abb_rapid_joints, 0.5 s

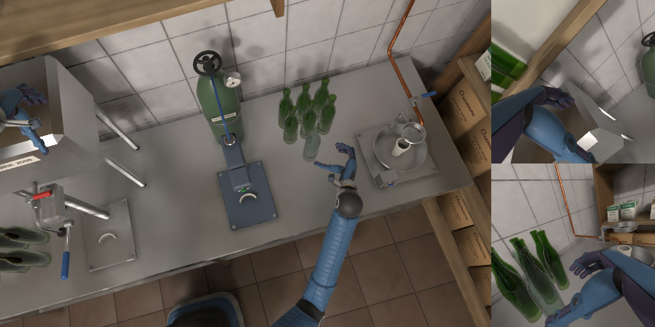R joints 9 33 42 106 38 -70 59, 623 -784 194, 78 33 -53, 40 -92 0, 90, tips 15 -11 144, 23 94 142, 6 94 142, -10 95 137. L joints 132 16 -89 70 -87 93 -126, 730 -37 730, 0 0 -100, -100 0 0, 116, tips 15 27 139, 23 -111 142, 6 -111 142, -11 -111 137. Torso joints 441. Camera 246 -470 1459, 33 -1 -95, -26 -96 -8
T_ROB_R: MoveAbsJ [9.3,33.4,42.1,106.5,37.6,-70.0,58.7], vmax, fine, tool0;
T_ROB_R: g_MoveTo 90.4;
T_ROB_R: Set_thumb [15.2,-11.3,143.7];
T_ROB_R: Set_index [22.9,93.8,142.2];
T_ROB_R: Set_middle [5.9,94.4,142.1];
T_ROB_R: Set_ring [-10.4,94.9,137.4];
T_ROB_L: MoveAbsJ [131.6,15.6,-89.5,69.9,-86.7,92.8,-125.5], vmax, fine, tool0;
T_ROB_L: g_MoveTo 116.2;
T_ROB_L: Set_thumb [15.1,26.8,138.8];
T_ROB_L: Set_index [23.1,-110.9,142.2];
T_ROB_L: Set_middle [6.0,-110.8,142.1];
T_ROB_L: Set_ring [-10.6,-111.5,137.5];
Set_torso [440.9];

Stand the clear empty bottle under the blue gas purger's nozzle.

T_ROB_R: MoveAbsJ [11.3,31.8,38.7,104.2,34.9,-67.3,59.2], vmax, fine, tool0;
T_ROB_R: g_MoveTo 81.0;
T_ROB_R: Set_thumb [15.2,-6.8,141.7];
T_ROB_R: Set_index [22.9,88.3,142.2];
T_ROB_R: Set_middle [5.9,89.0,142.1];
T_ROB_R: Set_ring [-10.4,89.4,137.4];
T_ROB_L: MoveAbsJ [131.6,15.5,-89.5,69.8,-86.7,92.8,-125.6], vmax, fine, tool0;
